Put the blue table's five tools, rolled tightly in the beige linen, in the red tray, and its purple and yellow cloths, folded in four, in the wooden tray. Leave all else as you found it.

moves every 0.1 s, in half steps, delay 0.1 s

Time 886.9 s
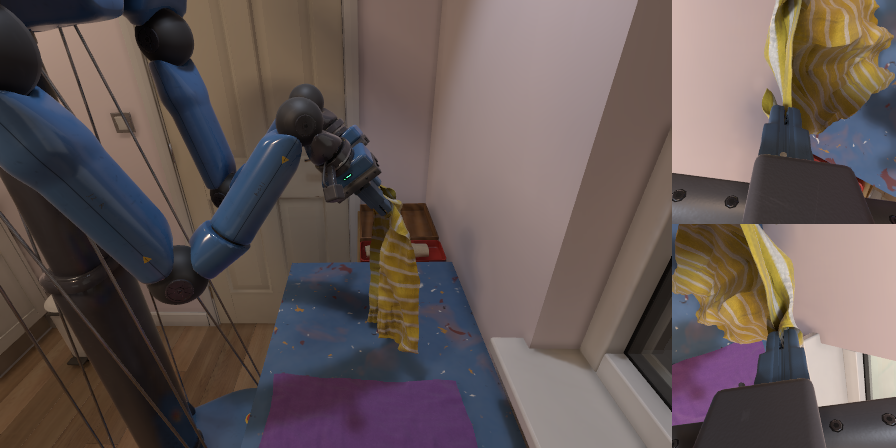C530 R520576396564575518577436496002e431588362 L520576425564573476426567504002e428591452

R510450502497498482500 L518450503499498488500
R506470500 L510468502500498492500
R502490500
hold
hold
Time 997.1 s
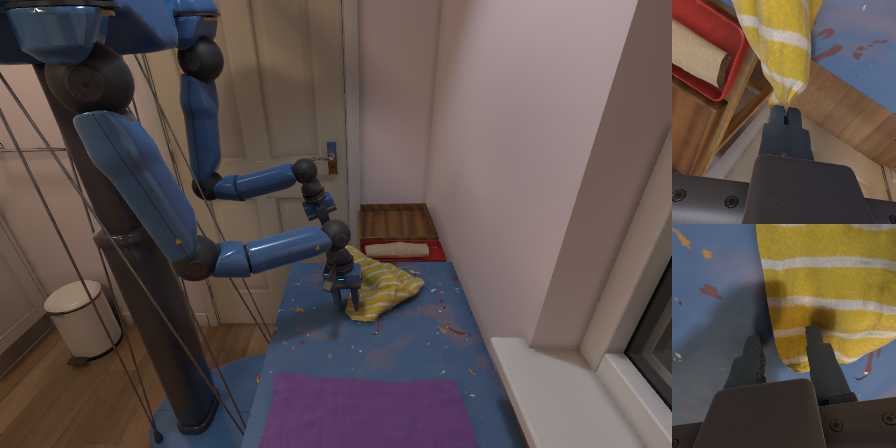C530 R499671428510599498598490486038e420605398 L486650495526596508407528474002e392605500

R500510502
R500506502
R500504500
R500504500
hold
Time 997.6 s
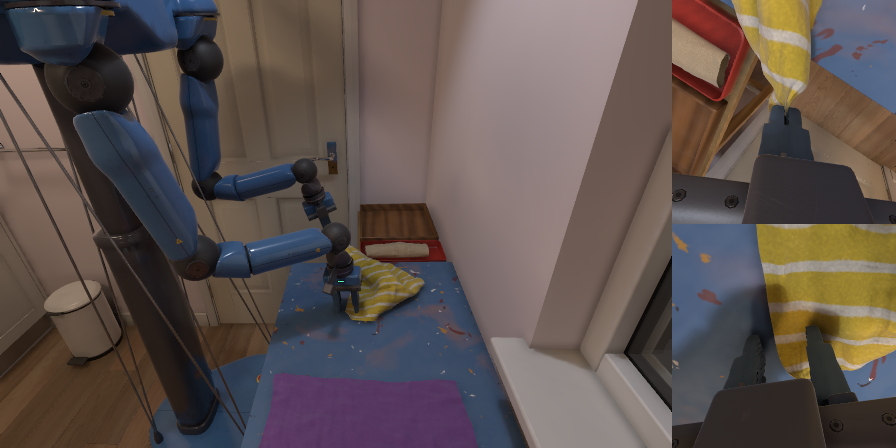C530 R499673428510599498598490486038e421605398 L486650495527596508407528474002e392605500

hold
R502504500500500498494
hold
R504504500
R506504500500500496500
R508504498
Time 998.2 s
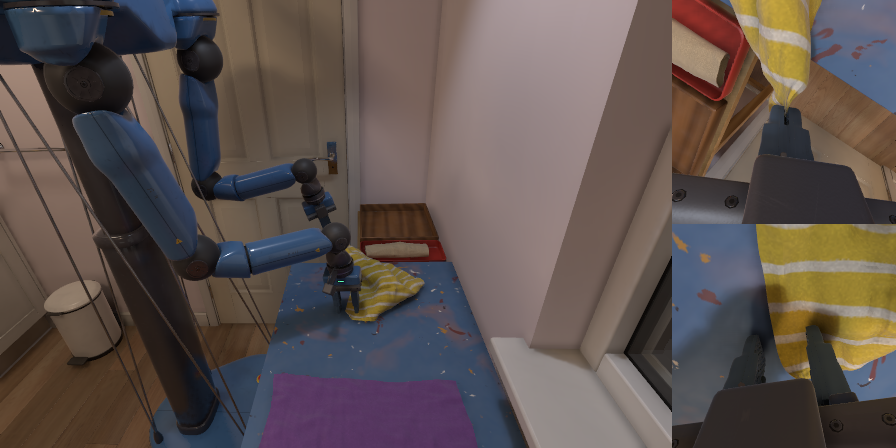C530 R500673428511599498598489486033e421605398 L486650495527596508407528474002e392605500

R508504498500500496494
R510504498
R510504498500500496494
R512504497
R510504500500500496494
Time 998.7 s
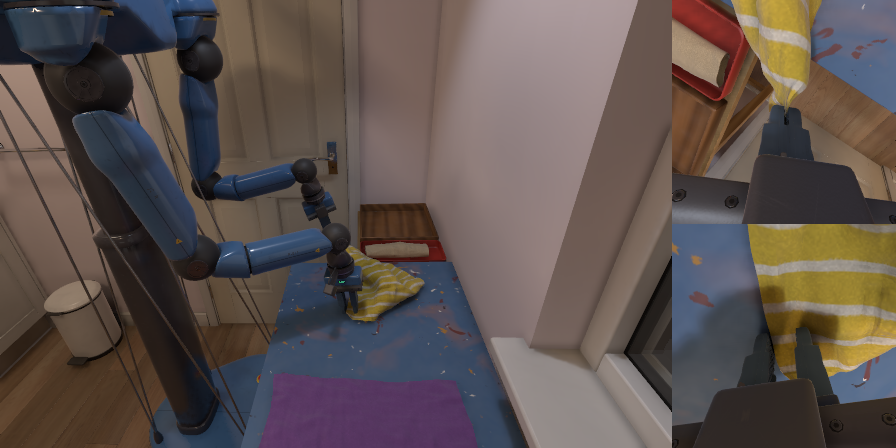C530 R501673428513599498598487486022e421605398 L486650495527596508407528474002e392605500

R510504500500500494500
R510504498500500496494
R512504497500500496500
R510504498500500496497
R508504500500500496500
